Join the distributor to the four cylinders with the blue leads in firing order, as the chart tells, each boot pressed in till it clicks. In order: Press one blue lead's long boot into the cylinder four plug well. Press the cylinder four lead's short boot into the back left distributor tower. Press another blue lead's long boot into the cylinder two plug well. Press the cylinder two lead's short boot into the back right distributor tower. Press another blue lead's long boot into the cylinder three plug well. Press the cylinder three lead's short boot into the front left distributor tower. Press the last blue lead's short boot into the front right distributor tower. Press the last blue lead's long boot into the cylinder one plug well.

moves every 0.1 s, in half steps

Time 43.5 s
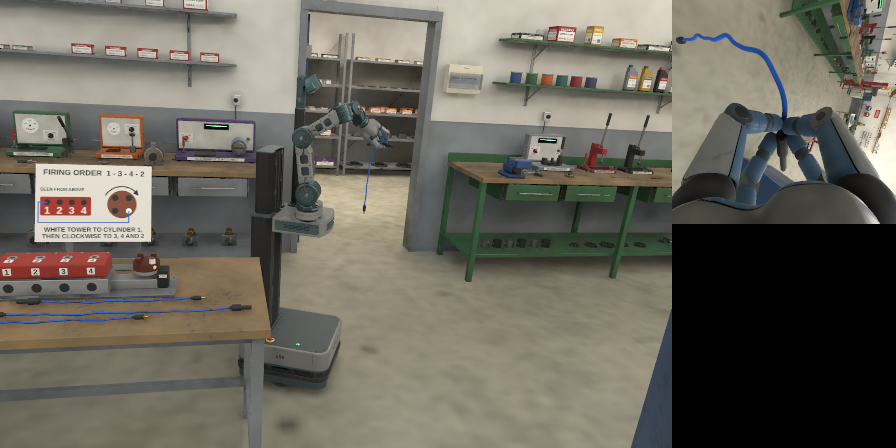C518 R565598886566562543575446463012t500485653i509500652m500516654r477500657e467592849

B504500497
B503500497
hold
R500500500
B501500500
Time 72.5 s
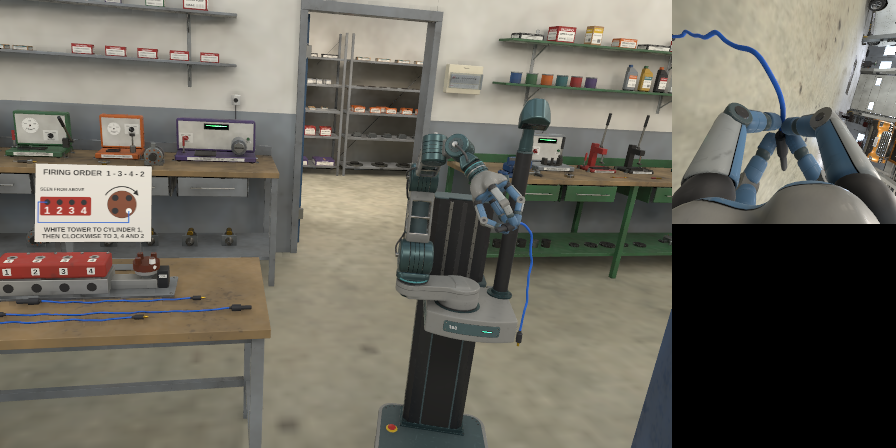C518 R619598566547562437467445423012t500483654i508500652m500514653r476500657e576592661

B508500492
B507500494
B506500495
B505500495
B504500496
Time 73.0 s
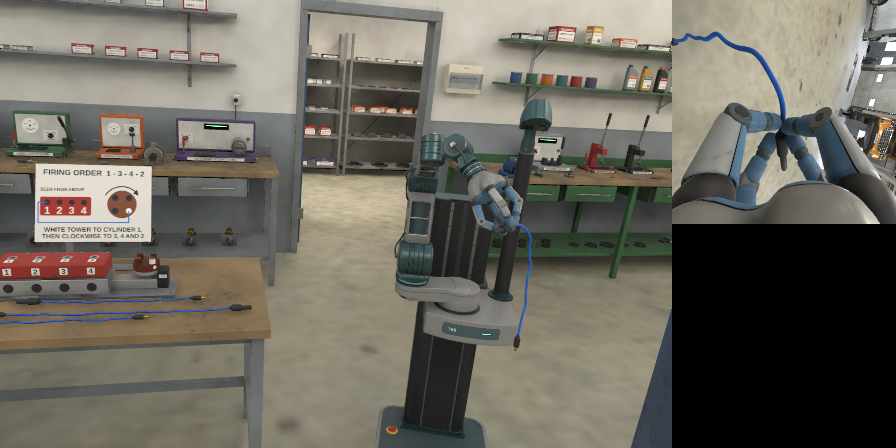C518 R616598562546562436466445423012t500483654i508500652m500514653r476500657e575592658

B503500497
hold
hold
B501500498
B503500497
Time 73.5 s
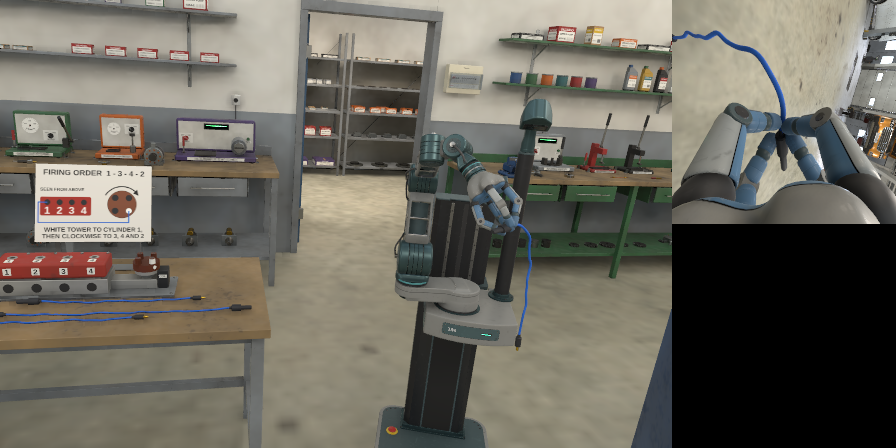C518 R616598562545562435465445424012t500483654i508500652m500514653r476500657e575592658

B504500496
B505500495
B506500495
B507499494
B508499494
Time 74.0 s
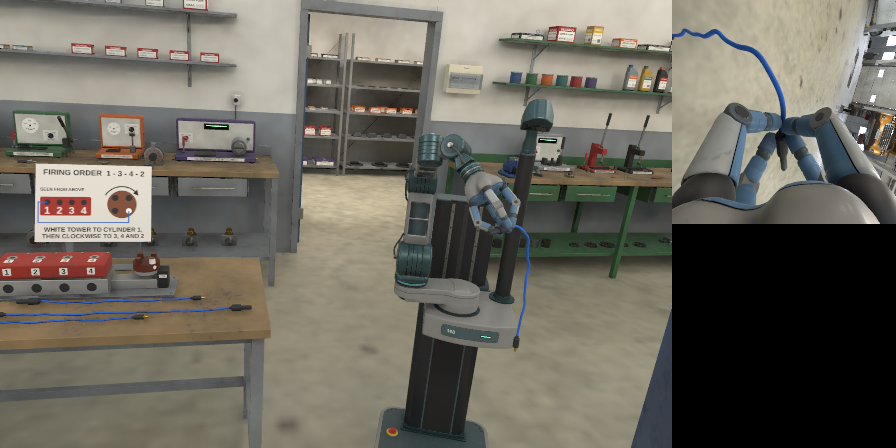C518 R613598558544562434464445424012t500483654i508500652m500514653r476500657e575592656

B509499494
B510500494
B511500493
B511500492
B510500492
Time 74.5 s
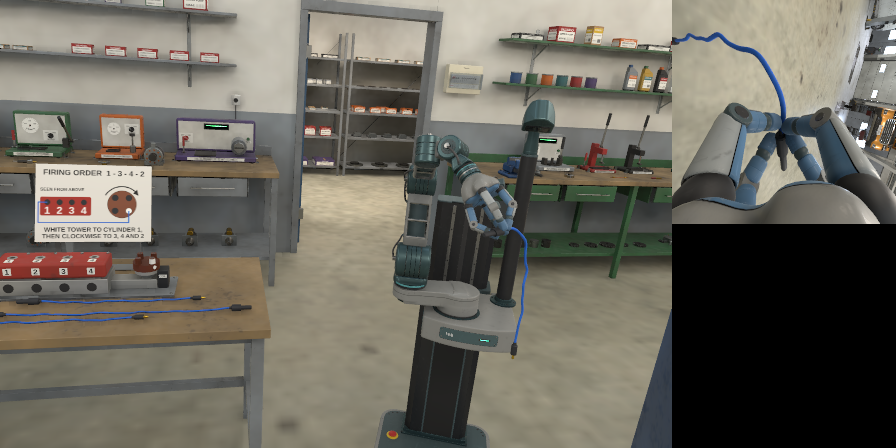C518 R609598553542562433462445425012t500484654i508500653m500514653r476500657e573592651

B510500492
B510500492
B510500492
B509500493
B508500493
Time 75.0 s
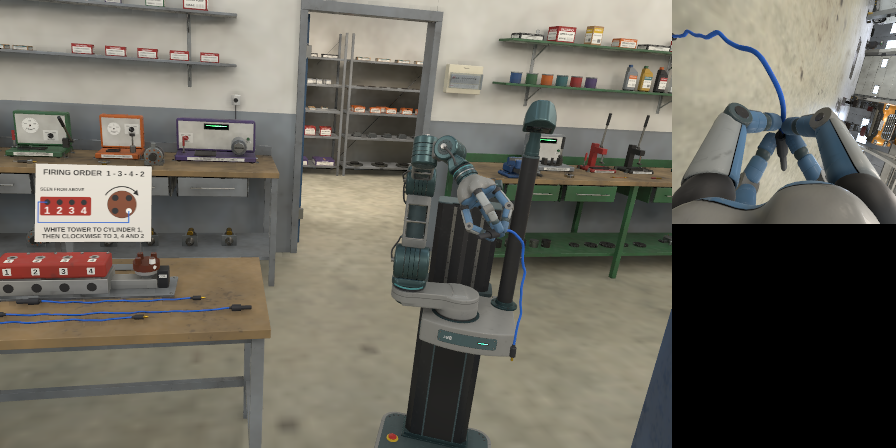C518 R605598548540562432460445427012t500484654i508500653m500514653r476500657e572592647

B507500494
B507500494
B506500495
B504500496
B502500497
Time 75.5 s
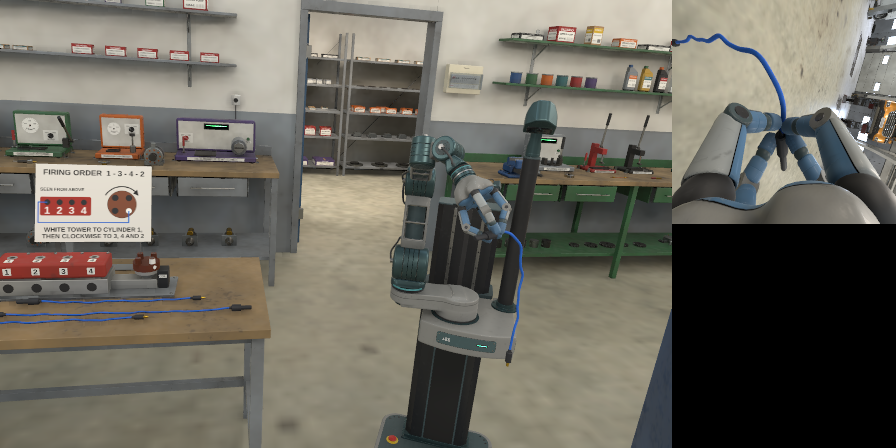C518 R602598545539562432458445427011t500484653i508500653m500514653r476500657e571592645

B501500498
hold
B502500498
B503500497
B504500497
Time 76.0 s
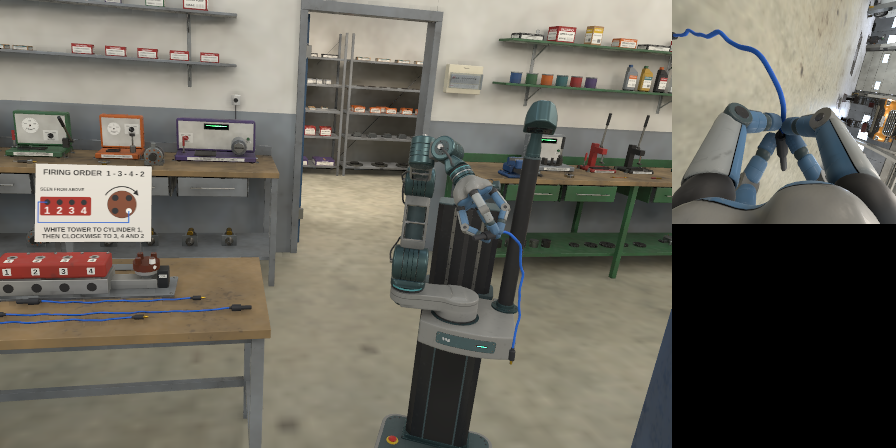C518 R601598545538562431458445428011t500484653i508500653m500514653r476500657e571592644

B505500497
B506500495
B507500494
B508499494
B509499494
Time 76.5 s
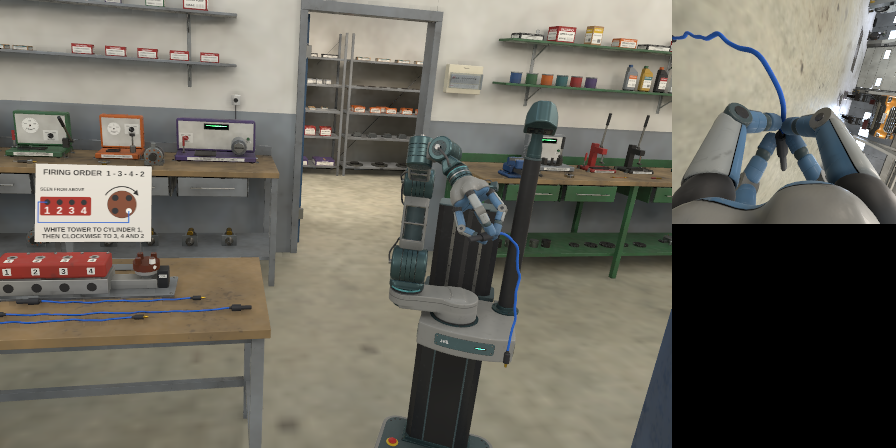C518 R598598541537562430456445429011t500484653i508500653m500514653r476500657e570592642

B509499493
B510499493
B510499492
B510499493
B510500493
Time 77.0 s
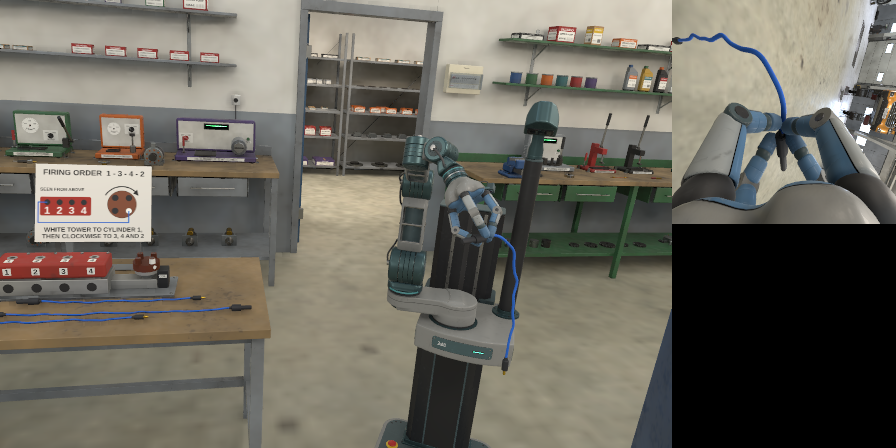C518 R593598537535562429454445430011t500484653i508500653m500514653r476500657e568592638

B510500493
B510500492
B510499492
B509500493
B508500494
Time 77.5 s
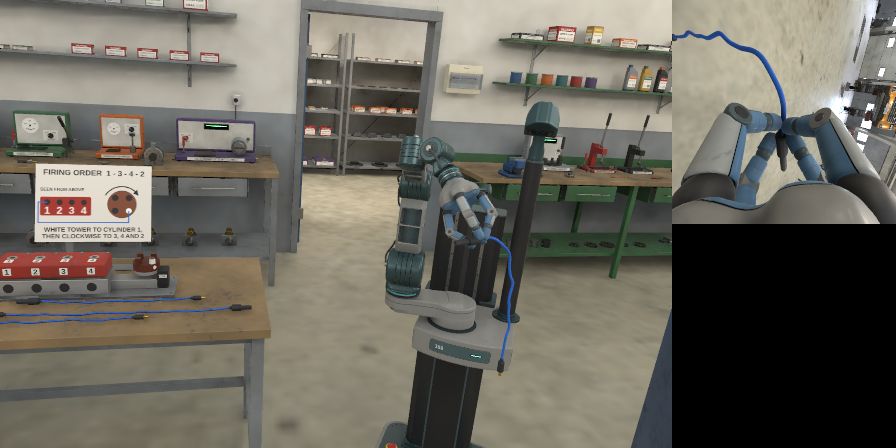C518 R588598532533562428452445431011t500484653i508500653m500514653r476500657e566592634

B507500495
B505500495
B504500496
B503500496
B502500497
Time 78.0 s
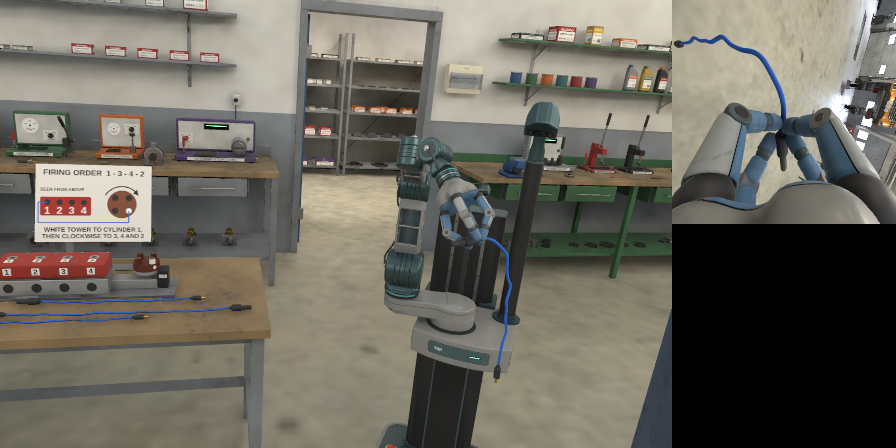C518 R586598530532562428451445432011t500484653i508500653m500514653r476500657e565592633

hold
B501500498
B502500498
B503500497
B505500496
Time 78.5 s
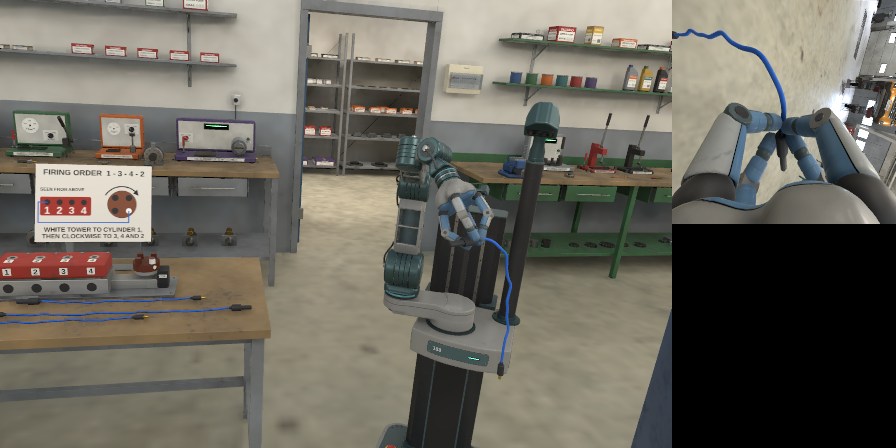C518 R585598530531562428451445432011t500484653i508500653m500514653r476500657e565592632

B506500495
B507500495
B507500495
B508500494
B509499493
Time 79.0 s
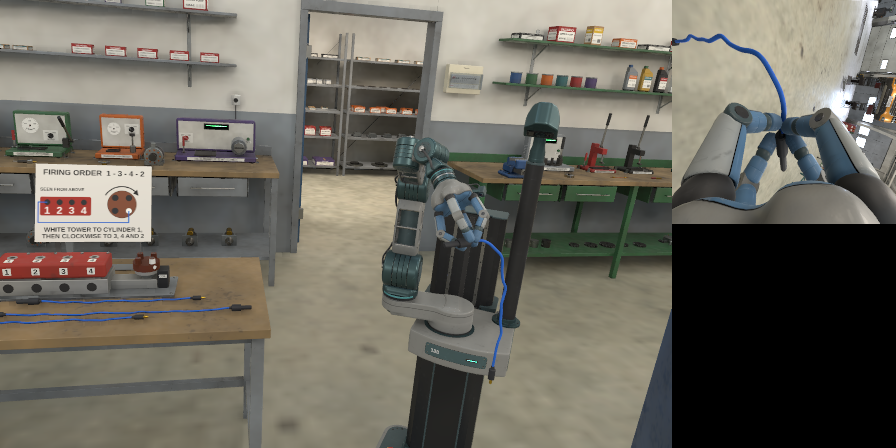C518 R581598526529562427449445433011t500484653i508500653m500514653r476500657e564592629

B510499492
B511499493
B511500493
B510500493
B510500492
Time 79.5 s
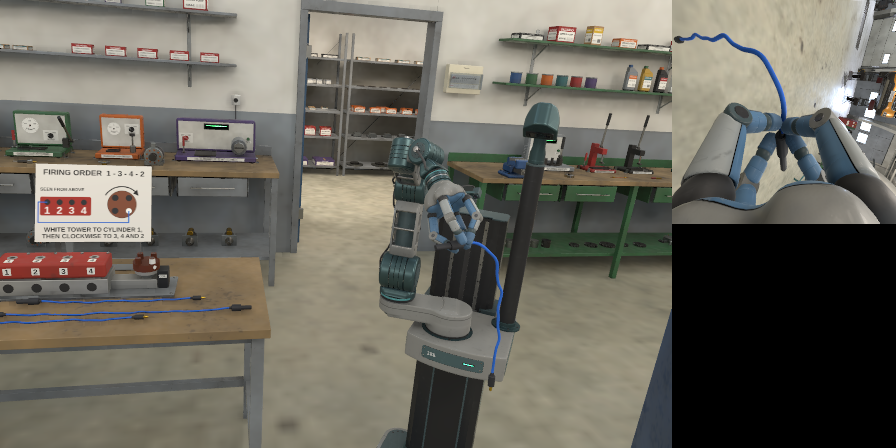C518 R576598522527562426447445435011t500484653i508500653m500514653r476500657e561592625

B510499491
B510499492
B509500493
B508500494
B507500494
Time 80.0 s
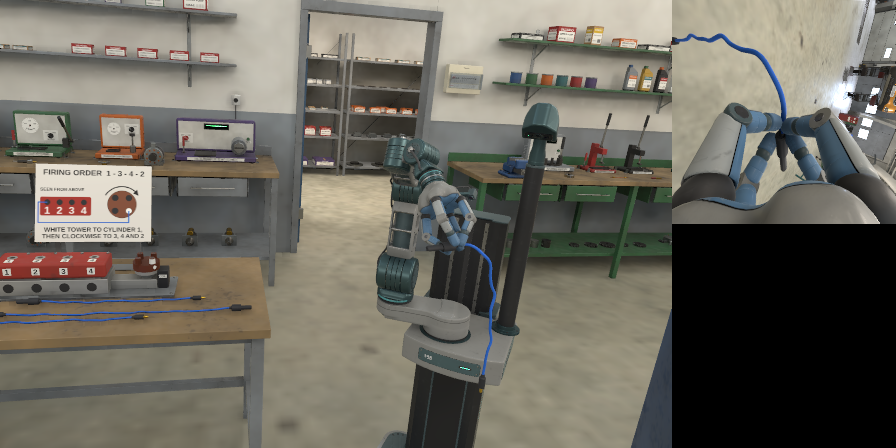C518 R571598518525562425445445437011t500484653i508500653m500514653r476500657e559592622

B507500494
B506500495
B504500496
B502500497
B501500498
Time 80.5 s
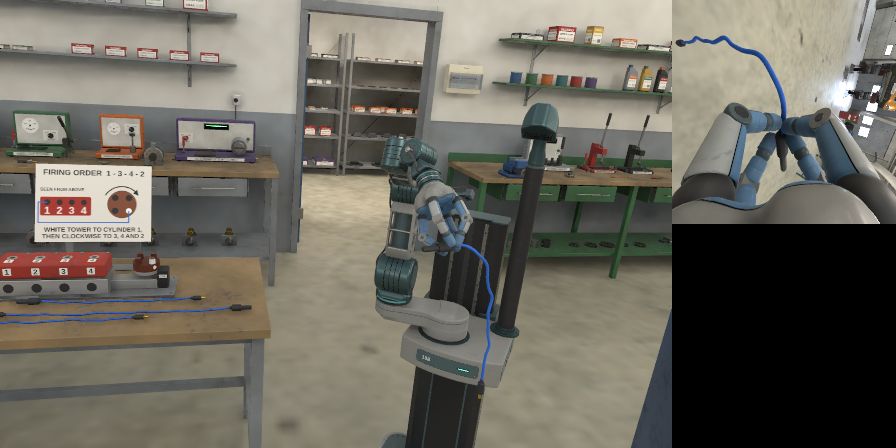C518 R569598517524562425444445437011t500484653i508500653m500514653r476500657e558592620

hold
B501500498
B503500497
B504500497
B505500497
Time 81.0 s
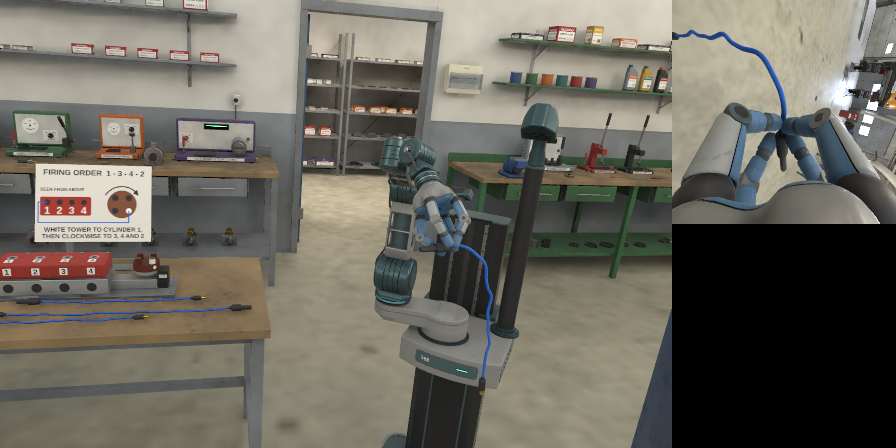C518 R567598516523562425444445438011t500484653i508500653m500514653r476500657e558592620

B506500495
B507500494
B508500494
B509500494
B509499493
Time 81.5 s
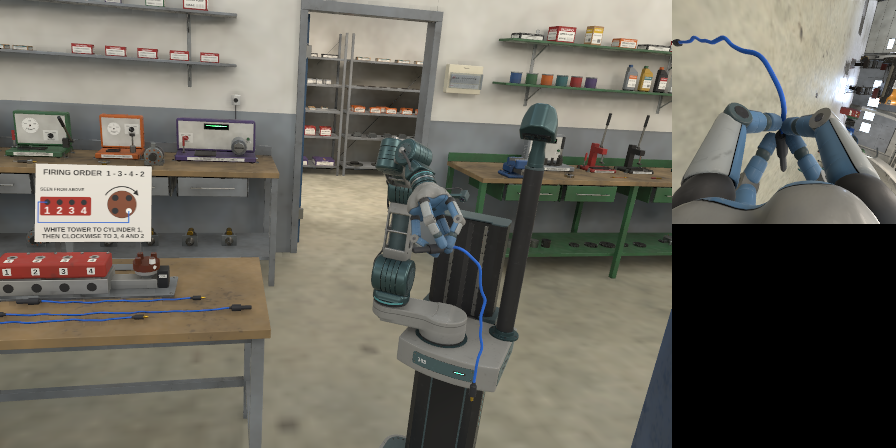C518 R563598513522562424442445439011t500484653i508500653m500514653r476500657e556592617

B510499492
B510499492
B511500493
B511500493
B510500492
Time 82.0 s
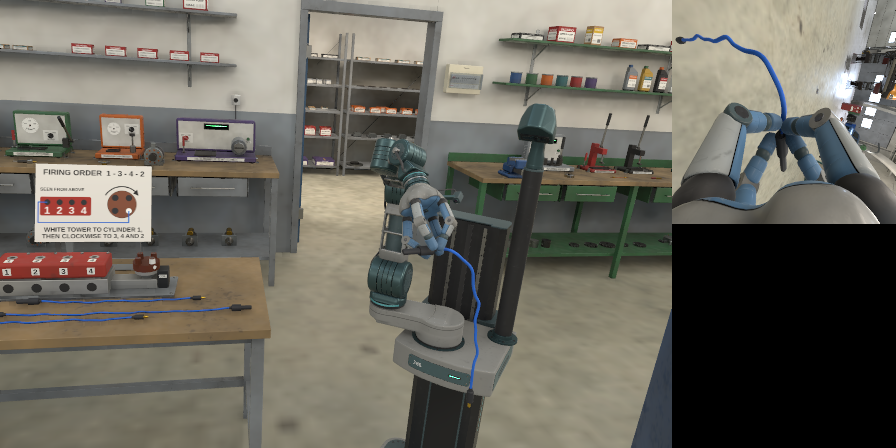C518 R557598509519562424441445441011t500484653i508500653m500514653r476500657e553592614

B509500492
B509500492
B509500493
B508500494
B507500495
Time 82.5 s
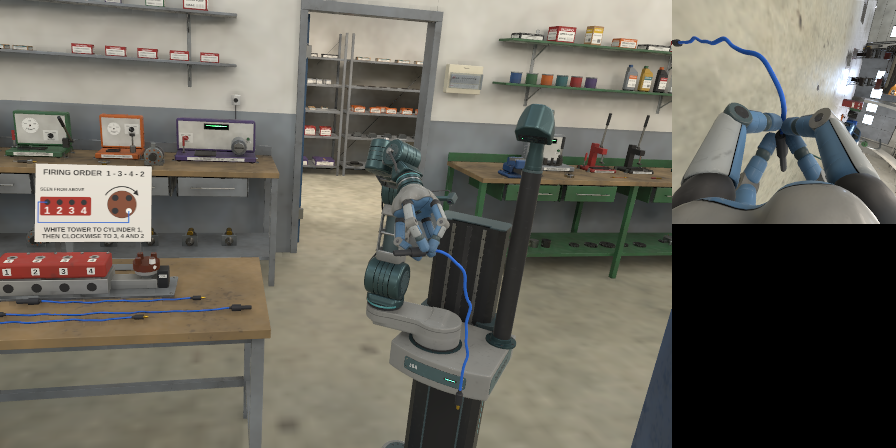C518 R552598506517562423439446442011t500484653i508500653m500514653r476500657e551592611

B505500495
B504500495
B503500496
B502500498
hold
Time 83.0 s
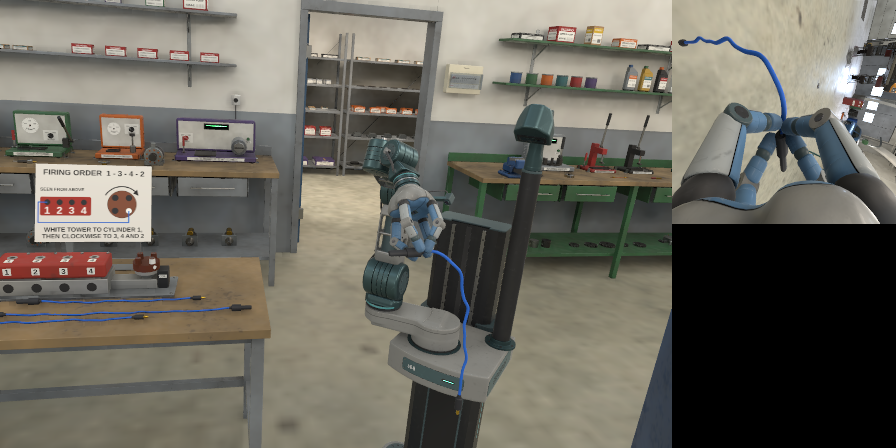C518 R550598505516562423438445443011t500484653i508500653m500514653r476500657e550592609

B501500499
B502500498
B503500497
B505500496
B506500495
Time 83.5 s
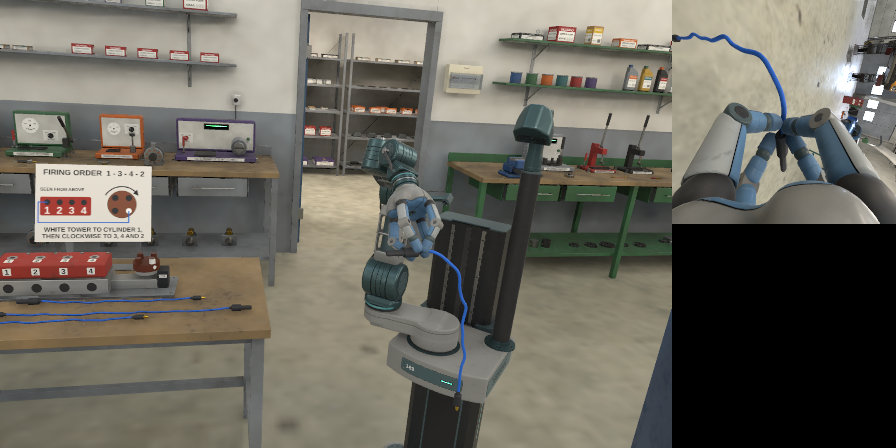C518 R548598504515562423438445444011t500484653i508500653m500514653r476500657e550592609

B507500495
B507500494
B508499493
B509499493
B510499493
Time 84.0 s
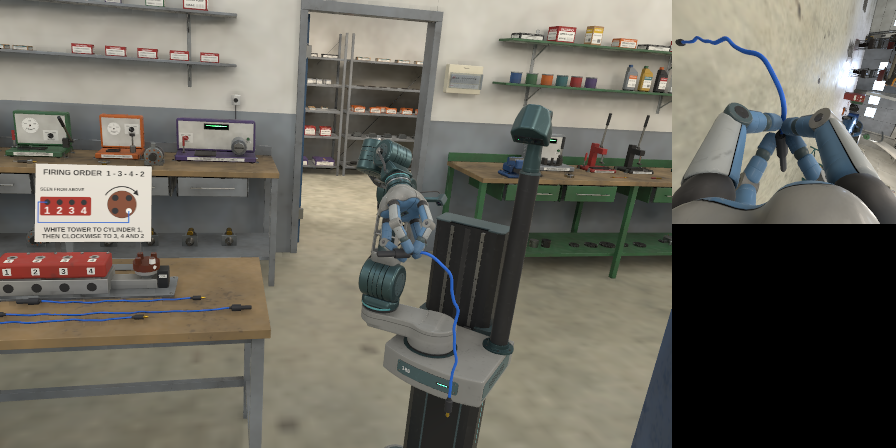C518 R543598502513562422436445446011t500484653i508500653m500514653r476500657e547592606

B510500493
B510500493
B511500492
B511499491
B510499492
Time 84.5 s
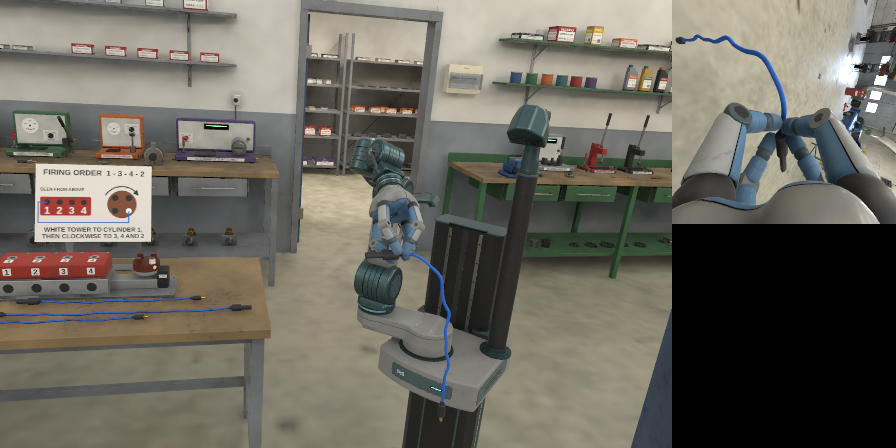C518 R537598498511562422435445448011t500484653i508500653m500514653r476500657e545592603

B509500493
B509500494
B509500493
B508500493
B507500494
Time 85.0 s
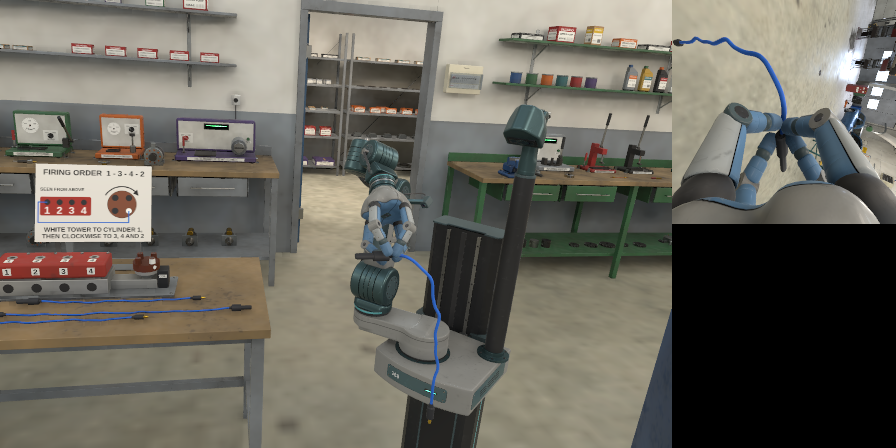C518 R532598496509562422433445449011t500484653i508500653m500514653r476500657e542592600

B506500495
B505500496
B503500496
B502500497
hold
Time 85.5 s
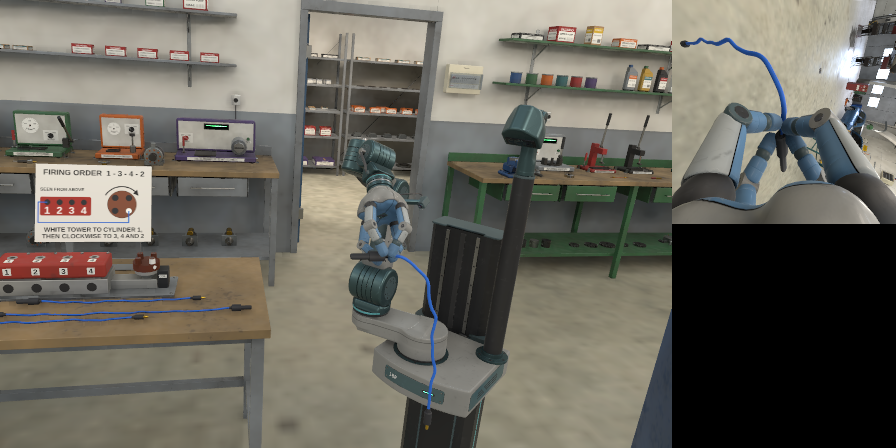C518 R530598495508562422433445450011t500484653i508500653m500514653r476500657e541592599

B501500499
B502500499
B503500498
B504500496
B505500495
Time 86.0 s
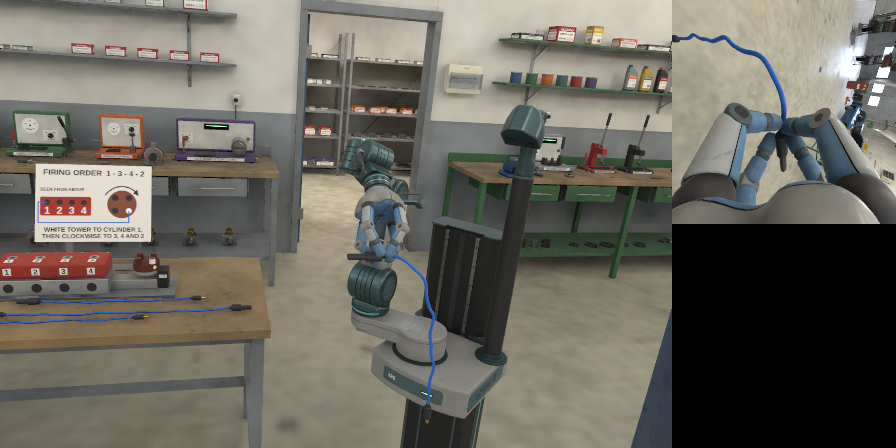C518 R528598494507562422432445451011t500484653i508500653m500514653r476500657e540592598

B506500495
B507500494
B509499493
B510499493
B510500494
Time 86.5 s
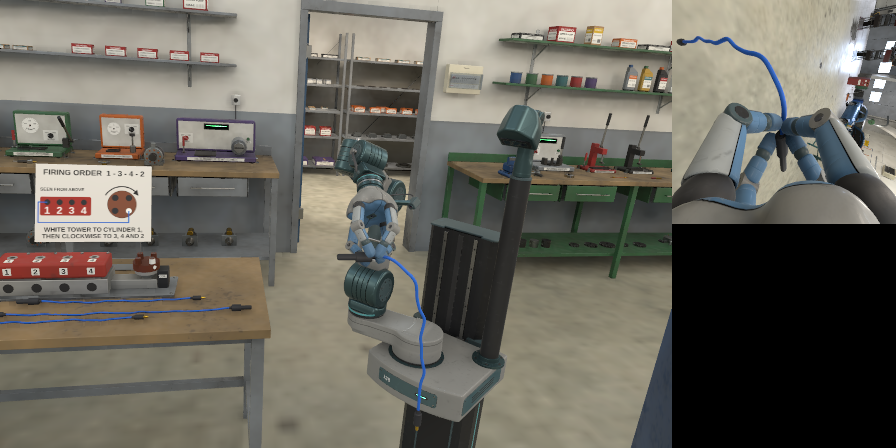C518 R523598492505562421431445452011t500484653i508500653m500514653r476500657e538592596

B510500494
B510499492
B510499491
B510499492
B510499493
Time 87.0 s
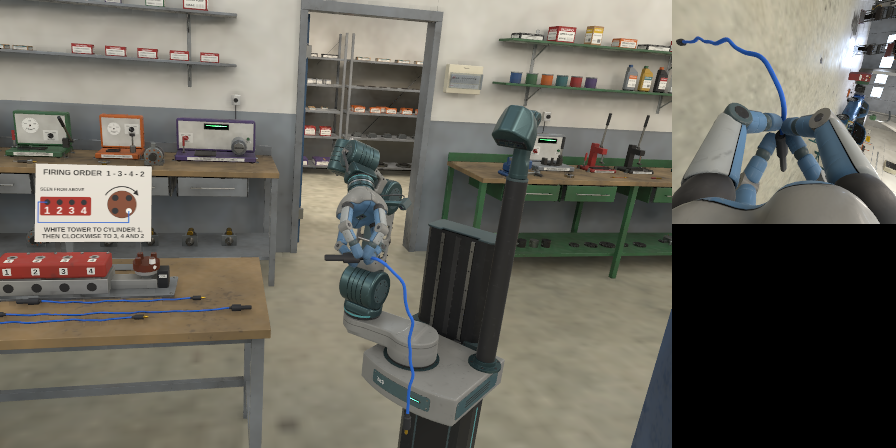C518 R516598490503562421430445455011t500484653i508500653m500514653r476500657e535592593

B510500493
B509500493
B508500493
B507500494
B506500495
